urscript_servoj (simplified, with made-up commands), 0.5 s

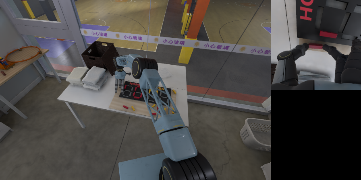R joints -2 75 18 48 -20 59 -144, 955 146 34, 0 0 -100, -95 31 0, 46, tips 0 -36 176, 30 118 163, 0 33 178, -30 117 164. Torso joints 423. Camera 19 188 929, 67 -13 -73, -19 -98 0
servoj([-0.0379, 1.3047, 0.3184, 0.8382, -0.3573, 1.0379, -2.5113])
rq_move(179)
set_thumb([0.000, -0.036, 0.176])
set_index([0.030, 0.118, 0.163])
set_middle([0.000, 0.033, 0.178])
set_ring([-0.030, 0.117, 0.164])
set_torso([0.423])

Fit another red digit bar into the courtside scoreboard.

servoj([-0.0335, 1.2762, 0.3209, 0.8629, -0.3558, 1.0426, -2.5083])
rq_move(203)
set_thumb([0.000, -0.032, 0.175])
set_index([0.030, 0.110, 0.168])
set_middle([0.000, 0.027, 0.176])
set_ring([-0.030, 0.111, 0.167])
